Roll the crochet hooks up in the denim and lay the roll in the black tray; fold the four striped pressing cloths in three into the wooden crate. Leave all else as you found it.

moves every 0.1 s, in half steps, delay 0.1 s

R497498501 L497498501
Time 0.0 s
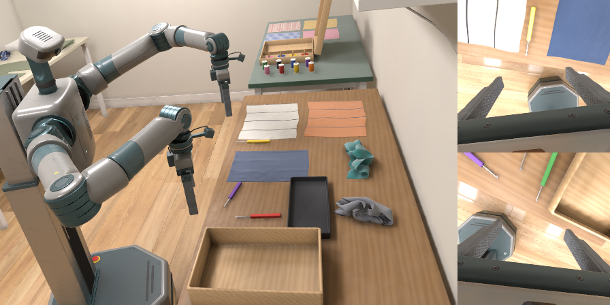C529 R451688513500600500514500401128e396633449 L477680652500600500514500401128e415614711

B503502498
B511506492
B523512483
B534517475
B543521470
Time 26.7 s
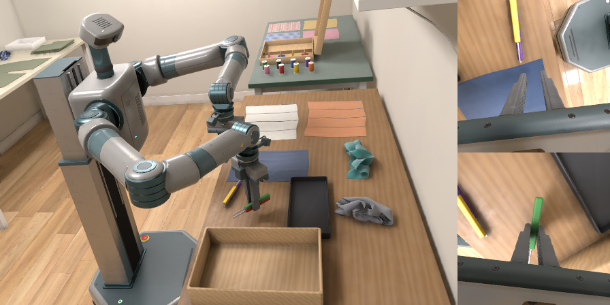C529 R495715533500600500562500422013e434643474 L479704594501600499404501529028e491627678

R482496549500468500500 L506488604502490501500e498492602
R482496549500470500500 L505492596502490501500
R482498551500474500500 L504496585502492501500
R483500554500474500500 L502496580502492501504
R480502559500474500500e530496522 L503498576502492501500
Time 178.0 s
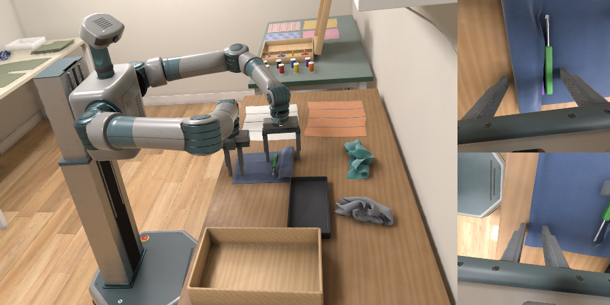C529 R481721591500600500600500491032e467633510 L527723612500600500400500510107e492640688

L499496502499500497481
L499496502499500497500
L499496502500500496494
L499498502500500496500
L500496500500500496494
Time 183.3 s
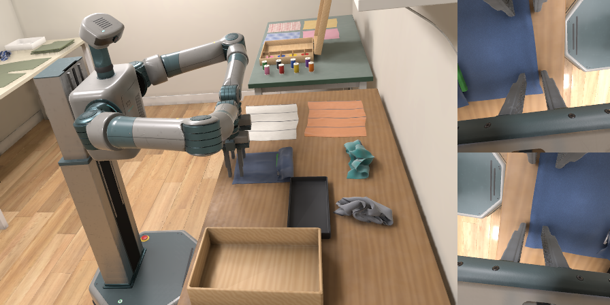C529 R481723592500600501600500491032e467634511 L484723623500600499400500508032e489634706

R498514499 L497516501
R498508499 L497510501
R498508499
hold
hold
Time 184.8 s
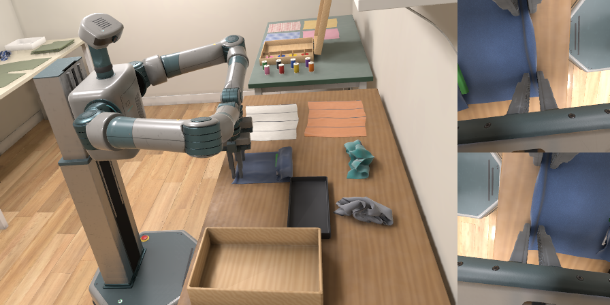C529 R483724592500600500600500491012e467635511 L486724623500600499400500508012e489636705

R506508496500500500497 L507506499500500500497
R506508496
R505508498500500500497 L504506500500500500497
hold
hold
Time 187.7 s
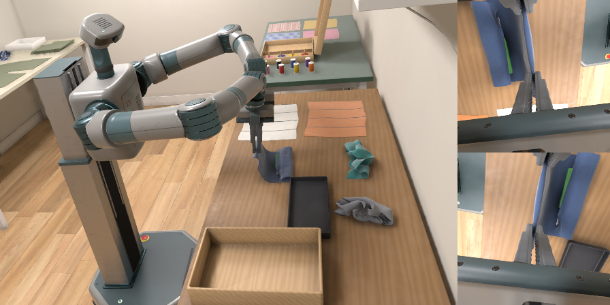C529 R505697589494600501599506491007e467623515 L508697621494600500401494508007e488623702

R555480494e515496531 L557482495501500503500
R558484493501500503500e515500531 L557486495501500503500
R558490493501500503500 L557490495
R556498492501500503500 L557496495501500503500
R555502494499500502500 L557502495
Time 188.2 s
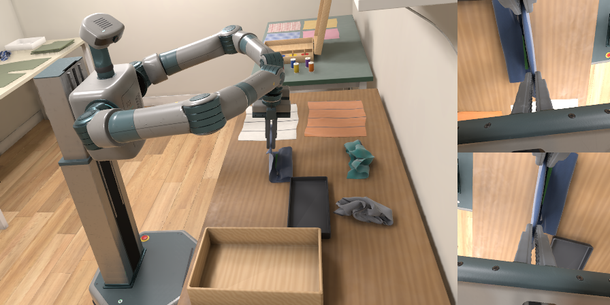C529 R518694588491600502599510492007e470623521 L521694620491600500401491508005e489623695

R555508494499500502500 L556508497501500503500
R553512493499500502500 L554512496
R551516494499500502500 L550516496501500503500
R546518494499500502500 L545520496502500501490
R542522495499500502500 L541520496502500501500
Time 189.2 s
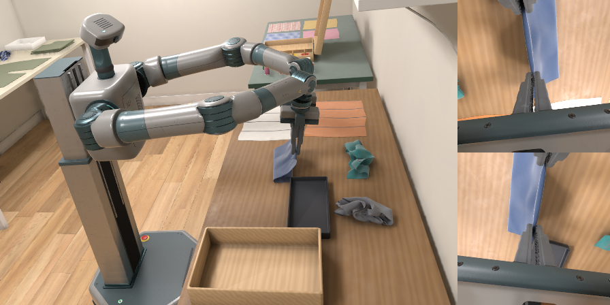C529 R538703586486599503599514492007e477632537 L541703618486599501401485508004e492632679

R521530498 L520530500
R516528498 L516528498501500503500
R514526498 L513526501
R510524498500500500500 L511524500
R507522499499500502500 L508522501
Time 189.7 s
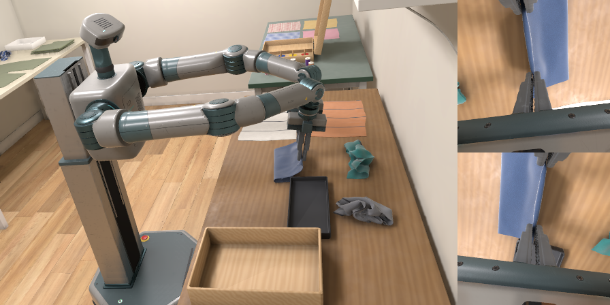C529 R543710586484599503598516492007e478637542 L546709617484599502402484508004e492637672

R507520499 L506522501502500501500
R506520501 L505522502
R504522500500500500500 L504522500
R503520499 L503518499500500500500
R503518499500500500500 L502518501
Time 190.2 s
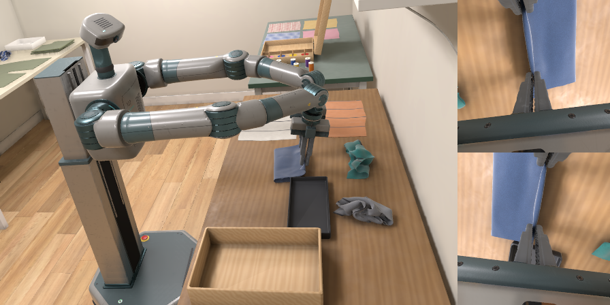C529 R545715586483599503598517492007e479641545 L547715617483599502402483508004e492641668

R501518498 L499518502
R500520500 L499520502
R498520499 L499520502
R498520499 L500520500
R498514499 L499516502
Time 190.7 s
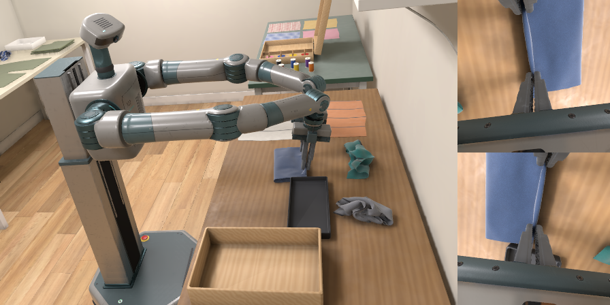C529 R545720586483598503598517492007e480644547 L548719617483598502402483508004e491644667

R498510499 L497510501
hold
hold
hold
R497498501500500500503 L497500503500500500510
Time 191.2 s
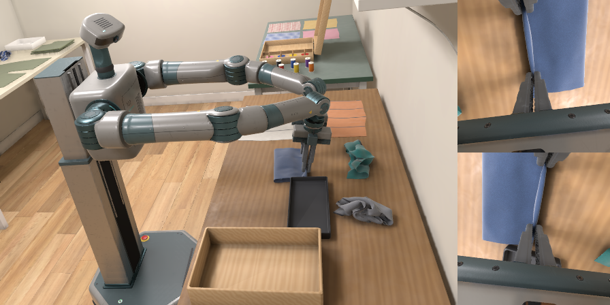C529 R545721586483599503598517492007e480645547 L548721617483599502402483508004e491645667

R496498500 L495498502500500500506
R495498502500500500513 L495498502500500500505
R493496501 L493496501
R493494501500500500523 L493494501500500500510
hold
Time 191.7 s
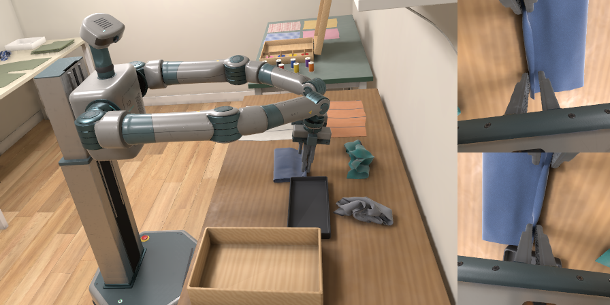C529 R545721586483598503598517492031e480645547 L548721617483599502402483508030e491645668

L493496501
hold
hold
hold
L497498501
R500498500499500497500 L502498501501500498500
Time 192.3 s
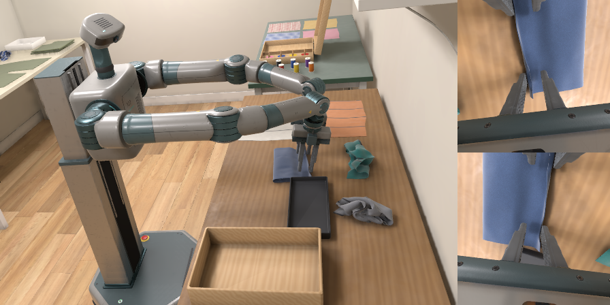C529 R545721586483598503598517492030e480645547 L548721617483598502402483508030e492645668

R504500500 L504500500500500496500
R510500498499500493500 L512500499499500493500
R517502497498500490500e501498507 L516502498498500490500
R521502496498500486500e501496503 L521502496497500488500
R524502495498500486500e500500504 L521504496498500486500
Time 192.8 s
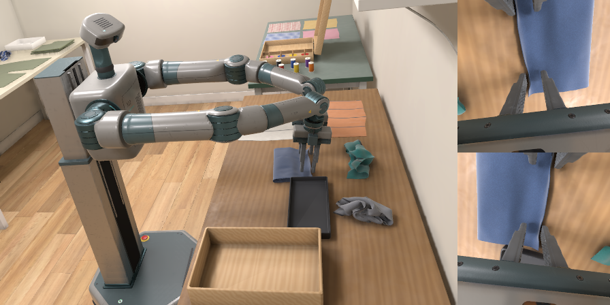C529 R548722585488599502599512492030e479644546 L551721617488599501401488508030e492645668

R522502495498500486500e498502499 L521502496498500486500
R519502496498500486500e499502497 L519500497498500486500
R514498498498500486500e501500494 L516496498498500486500
R512492499497500488500e498498495 L512492499498500486500
R510486498499500488500e497490492 L509488500497500488500
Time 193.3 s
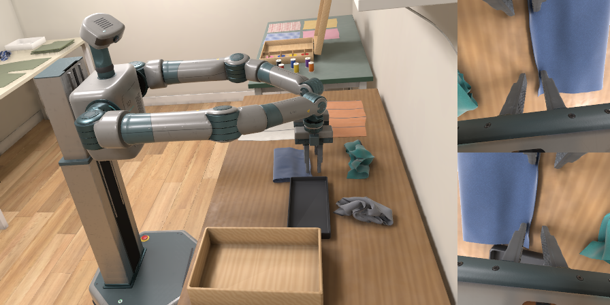C529 R553722585499600500600501492030e479642543 L556722616499600500400499508030e492644672

R507482499499500488500e499490493 L507484499499500488500e500484511
R505480498500500491500 L506480501500500491500
R503478499499500493508 L504476500499500493500
R497480501 L499476506
R491482505500500500507 L495476515
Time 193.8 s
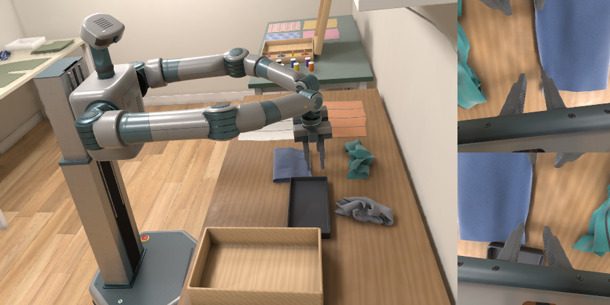C529 R554718584505600499600495492038e478640541 L557718616505600499400505508030e492640675

R483480510 L491474531499500502500
R475480511501500503508 L487474544500500504500
R465480515500500504500 L484472556
R461480518500502504508 L482470564502500505500
R458482521500502504500 L480470570502500505500
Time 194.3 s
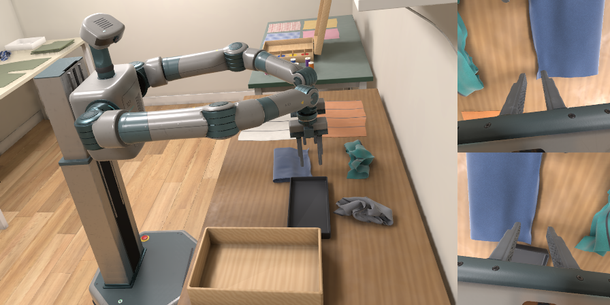C529 R549714587503600500600497491062e478636538 L555712625503600499400503508030e492636686

R457484522502502505508 L478470573501500507503e493480560
R457488522 L476472573
R457490522500500504506 L477474571
R457496527e499490502 L471478570
R457500533499500502506 L468480571
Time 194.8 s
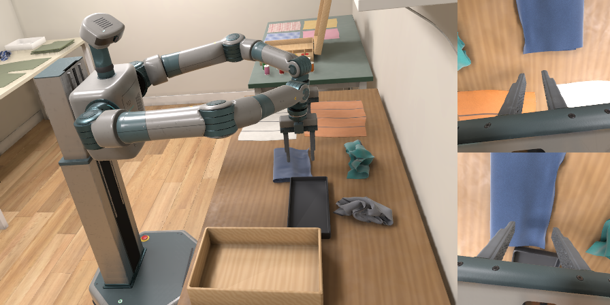C529 R541712591500600500600500491075e477634535 L551707640501600499400501508033e490632699

R455502541 L462478575
R455506548502500501506 L459480578
R456506550 L457482577
R459508547502502501506 L459484572
R468506538 L467486555e479492552
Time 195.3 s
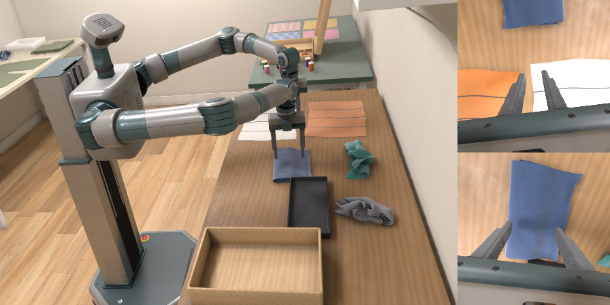C529 R531714602500600500600500490093e477633536 L542703658501600499400501508033e484629721

R475504526 L475490537e485494533
R485502513500500500500 L485494519e494496513
hold
hold
hold
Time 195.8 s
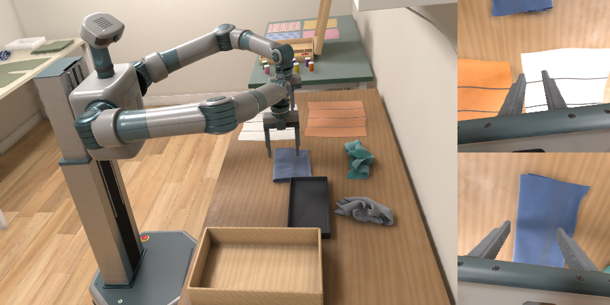C529 R528715605500600500599500490093e477633538 L538702663500600500400500508033e481627726

hold
hold
L497496497
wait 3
R496500498498500495500
R496504498499500488500
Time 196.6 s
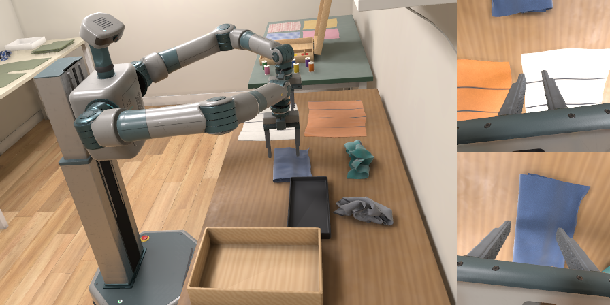C529 R528715605501600500599499490093e477633538 L538702663500600500400500508033e481627726

R495510498496500479500
R495516498495500472505
R494518499495500467500e495488487
R496518500495500467500e494486489
R496514500497500472500
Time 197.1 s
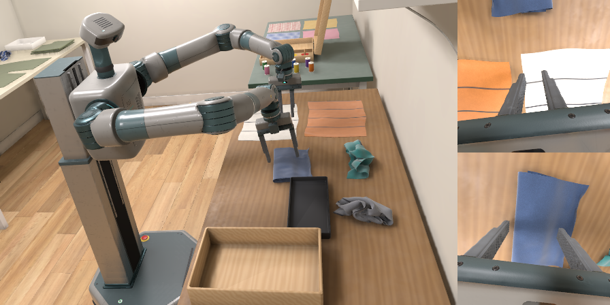C529 R527718605521598496597479490098e476630534 L538702663500600500400500508033e481627726

R496510500497500481500
R496506498498500490500
R498500499500500496493
R503500499
R503498499500500500489
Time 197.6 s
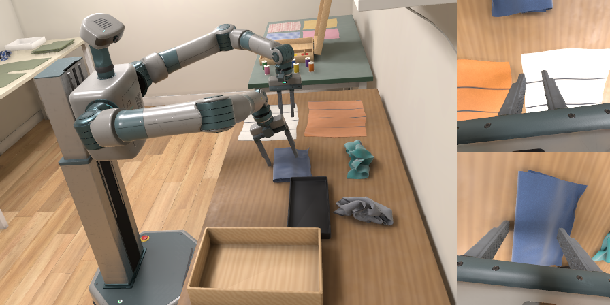C529 R527720605530595495595470490091e476629533 L538702663500600500400500508033e481627726

R505498498
R505498498500500500497
R505498498
R505498498501500503496
hold
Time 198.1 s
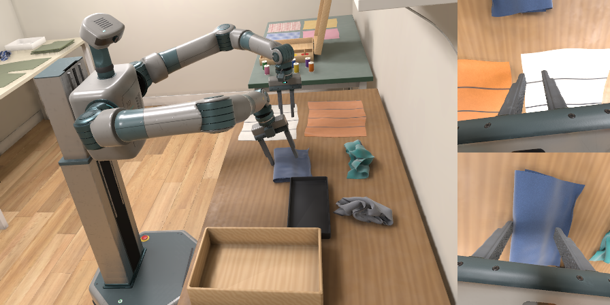C529 R529720605529596495595470490081e476630534 L538702663500600500400500508033e481627726

R503498499501500503500
R501500498502500505500
R498502499501498512500
R496506498503500519500
R496508498504500526495
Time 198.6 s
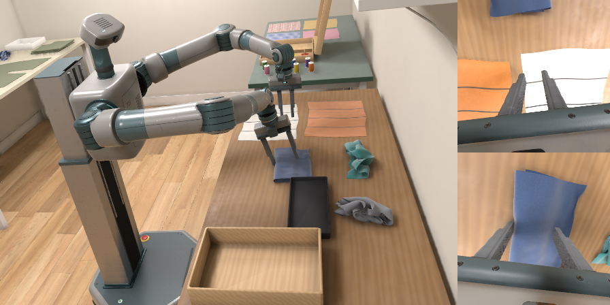C529 R529720605522597496597477490080e476631535 L538702663500600500400500508033e481627726

R496512498507500529500
R498512499507500529500
R496510498505500524500
R496506500503500519495
hold
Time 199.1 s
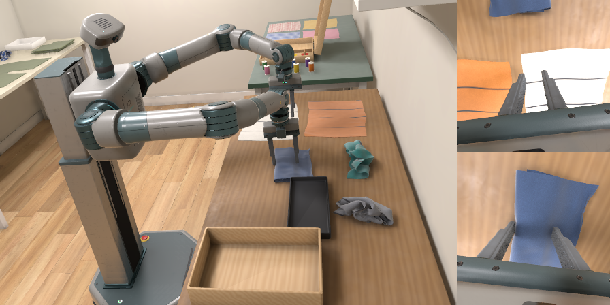C529 R529723605502600500599498490071e478637538 L538702663500600500400500508033e481627726

R496502500
R495500498
R494500499500500500494
R492498499
hold
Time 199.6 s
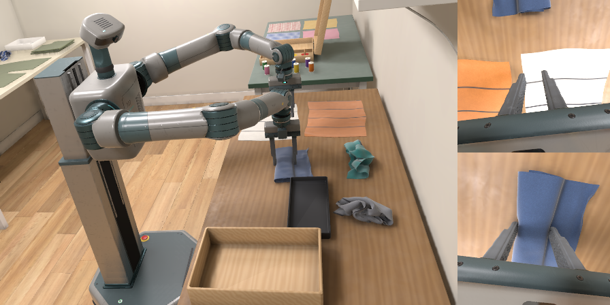C529 R528724605500600500599500490065e478638538 L538702663500600500400500508033e481627726

R494498499500500500497
hold
hold
R496498498
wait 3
R498498499500500500490
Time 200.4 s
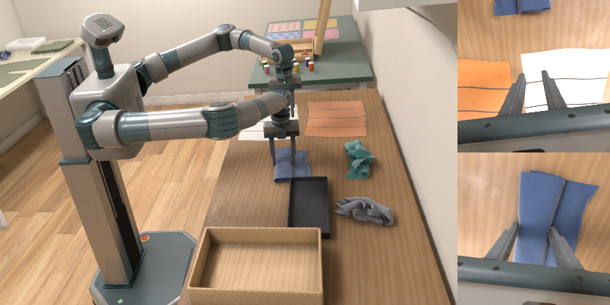C529 R528724605500600500599500490062e478638538 L538702663500600500400500508033e481627726

hold
hold
hold
hold
hold
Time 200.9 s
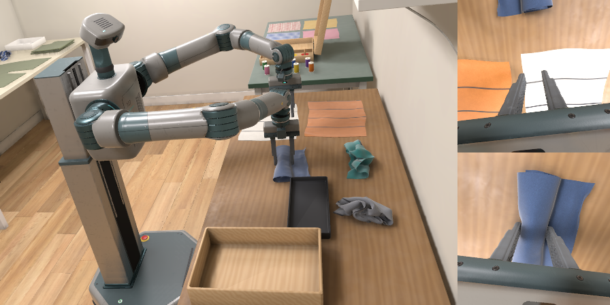C529 R528724605500600500599500490052e478638538 L538702663500600500400500508033e481627726

hold
hold
hold
hold
R496498498500500500494
hold
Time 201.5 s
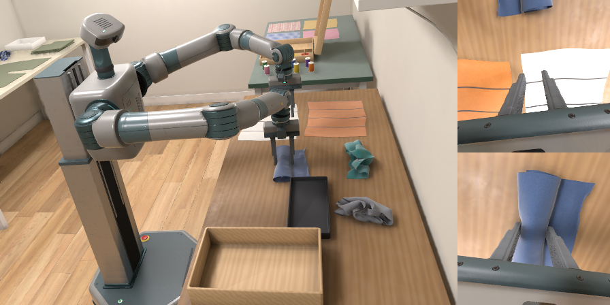C529 R528724605500600500599500490052e478638538 L538702663500600500400500508033e481627726

hold
R498498499500500500494
hold
R498498499500500500494
hold
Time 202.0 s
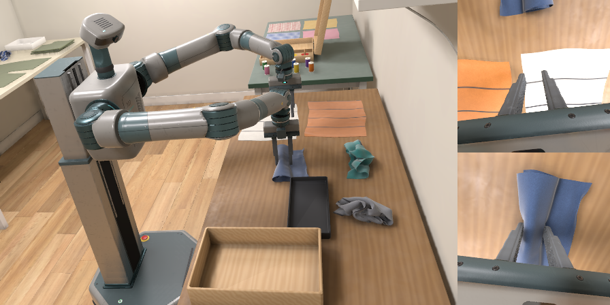C529 R528723605500600500599500490036e478638538 L538702663500600500400500508033e481627726

R498500499501500498494
hold
R496500498500500500494
hold
R496502498502500501494
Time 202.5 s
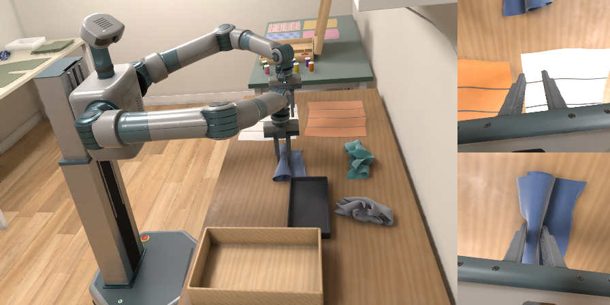C529 R528723605500600500599500490027e478638538 L538702663500600500400500508033e481627726

hold
R498502499500500500494
hold
hold
hold
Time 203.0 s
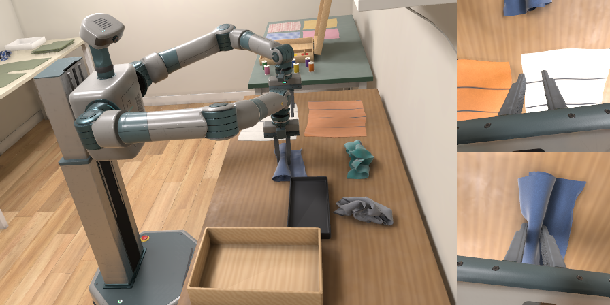C529 R528723605500600500599500490026e478638538 L538702663500600500400500508033e481627726

hold
hold
hold
hold
hold
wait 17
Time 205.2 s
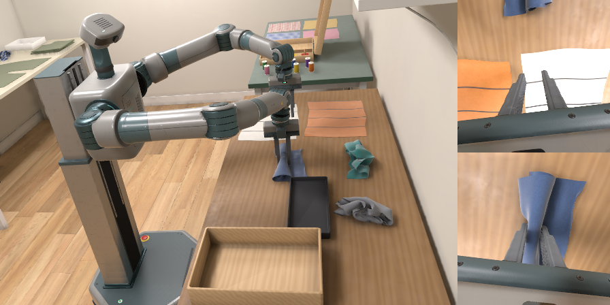C529 R528723605500600500599500490026e478638538 L538702663500600500400500508033e481627726

hold
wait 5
R496498498
R496492498e499494502
R494486499e499490502
R492478499e499486502
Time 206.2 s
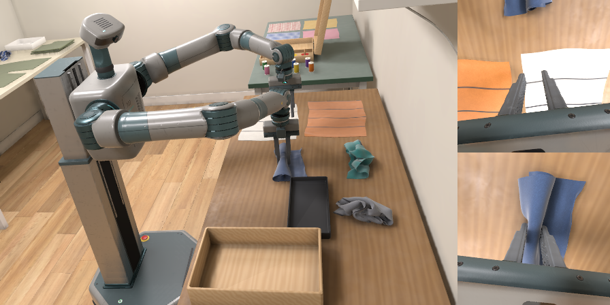C529 R527722605500600500599500490026e478636538 L538702663500600500400500508033e481627726

R489474500
R489470500
R489468500
R488466497
R484462493
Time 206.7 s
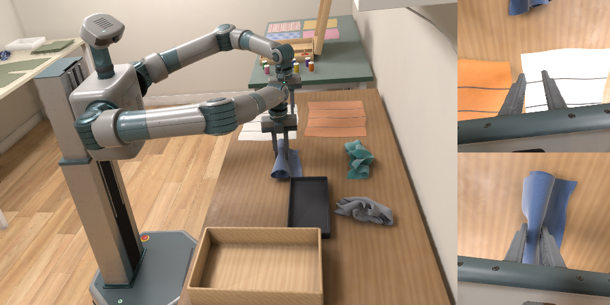C529 R526717605500600500599500490026e477633537 L538702663500600500400500508033e481627726

R480460487
R478458481500502500500
R478462479
R479468478
R481476474499502502500
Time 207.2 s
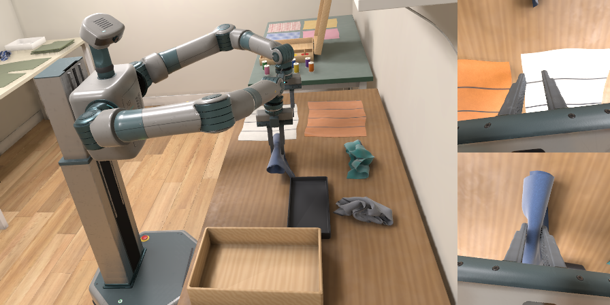C529 R521709602501600500599499489026e475628531 L538702663500600500400500508033e481627726

R481482465e487486470
R479488458502502501500
R481492445502502501500
R478494436500502500500
R479494425500502500500
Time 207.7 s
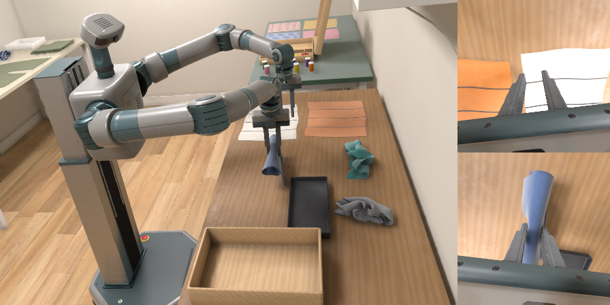C529 R518706592500600500599500488026e471626521 L538702663500600500400500508033e481627726

R478494418500502500500
R478494416500502500500e464498434
R478496416e465496441
R480496421
R483498425499502502500
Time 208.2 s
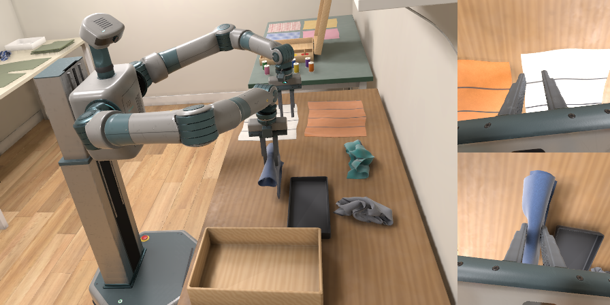C529 R514706574500600500599500486026e463625506 L538702663500600500400500508033e481627726

R485498430
R486500433
R487500435
R487500435
R489500436e467502461
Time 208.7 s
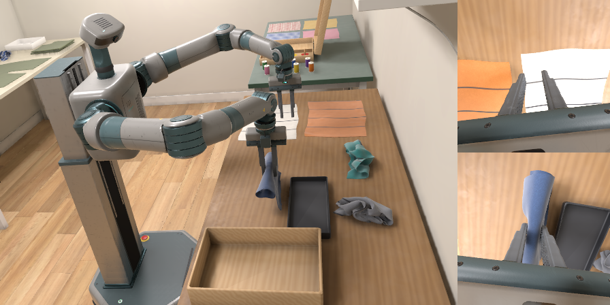C529 R511706559500600500599500486026e455626495 L538702663500600500400500508033e481627726

R489502436498502499500
R492500439
R492500444
R493500451
R495500458
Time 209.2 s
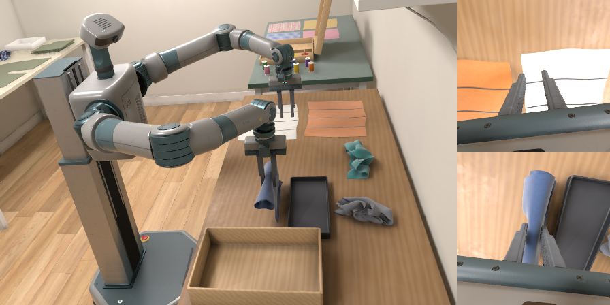C529 R510707545500600500599500485026e448627488 L538702663500600500400500508033e481627726

R496500470
R496500479
hold
hold
hold
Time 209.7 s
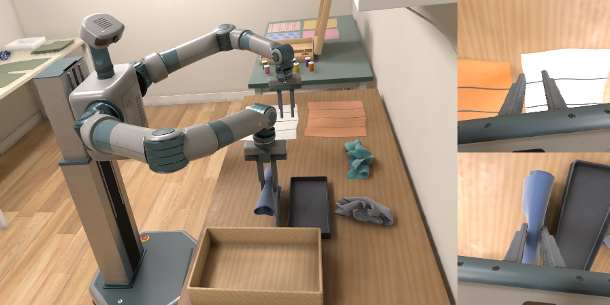C529 R510707541500600500599500485026e446628485 L538702662500600500400500508033e481627726

hold
hold
hold
R498496504
hold
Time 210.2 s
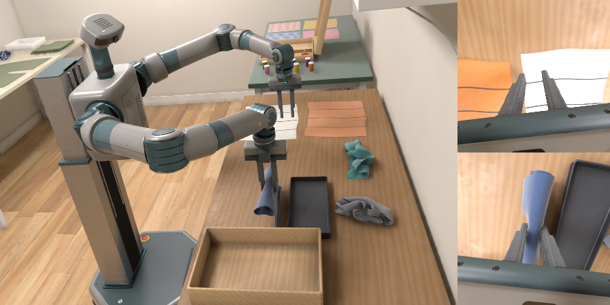C529 R510707541500600500599500485026e446628485 L538702662500600500400500508033e481627726

hold
hold
hold
hold
hold
